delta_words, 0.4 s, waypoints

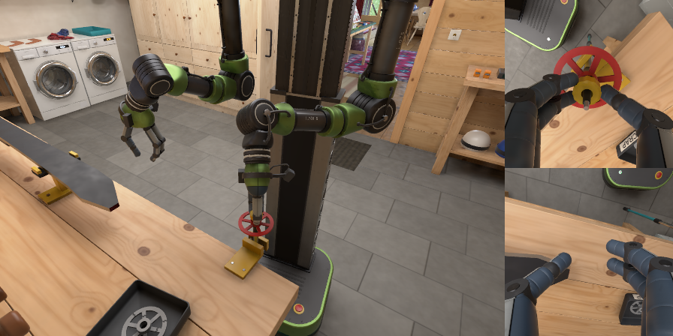R -302 416 693, 0 100 0, 97 0 -26, 39, tips 0 -29 146, 12 28 147, -12 28 146. L 12 483 515, 0 100 1, 2 1 -100, 23, tips 0 20 145, 12 -20 146, -12 -20 146. Base. Camera 612, 0 56 83, 100 0 0

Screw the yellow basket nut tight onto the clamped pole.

R right 0 open 1t500499499i500501500m500500500 L down 1 cw 26 close 14t500488496i500509498m500513496 B500500500
